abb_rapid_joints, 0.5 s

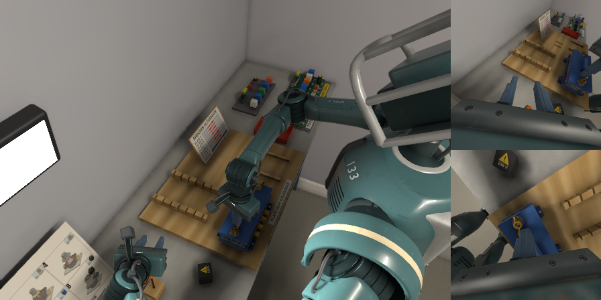R joints 75 4 -92 96 -106 88 14, 353 71 117, 0 0 -100, 98 -18 0, 0. L joints 35 70 -47 97 -58 46 -66, 490 270 166, 37 -74 -56, -89 -45 0, 34. Torso joints 505. Base. Camera 111 557 946, 36 -61 -71, -85 -53 2
T_ROB_R: MoveAbsJ [74.8,3.8,-92.2,96.4,-105.5,88.5,13.5], vmax, fine, tool0;
T_ROB_R: g_MoveTo 0.0;
T_ROB_L: MoveAbsJ [35.1,70.1,-47.5,97.1,-57.7,46.1,-65.9], vmax, fine, tool0;
T_ROB_L: g_MoveTo 34.1;
Set_torso [505.0];
Set_base [0.0,0.0,0.0];

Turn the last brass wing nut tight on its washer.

T_ROB_R: MoveAbsJ [75.7,-1.4,-94.4,96.4,-104.8,87.9,-1.2], vmax, fine, tool0;
T_ROB_L: MoveAbsJ [35.1,70.1,-47.4,97.1,-57.6,46.1,-66.0], vmax, fine, tool0;
